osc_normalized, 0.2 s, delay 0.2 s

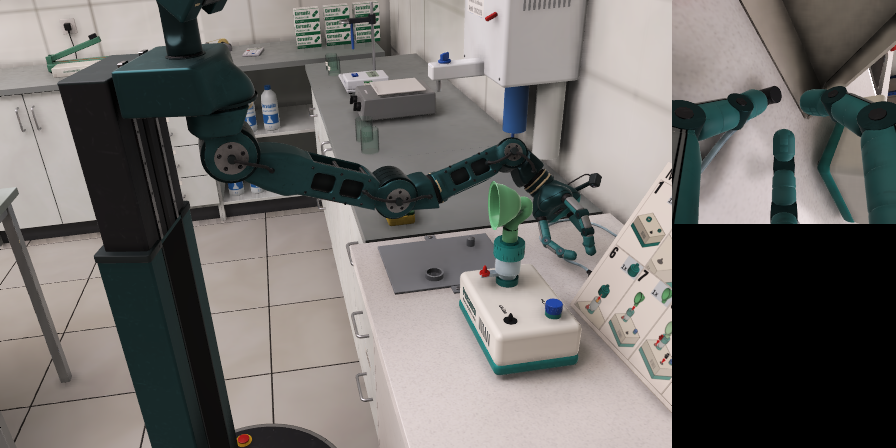R 744 45 60, 33 -83 -46, -72 -53 44, 30, tips 0 -24 152, 20 11 152, -20 12 152. Base. Camera 418 -1030 682, -13 88 -46, 99 11 -7

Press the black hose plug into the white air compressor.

[0.030, -0.089, -0.082, -0.003, 0.005, 0.000, 0.59, 0.000, 0.000, 0.000, 0.000, 0.000, 0.000, 0.000, 0.000, 0.000, 0.000, 0.000, 0.000]
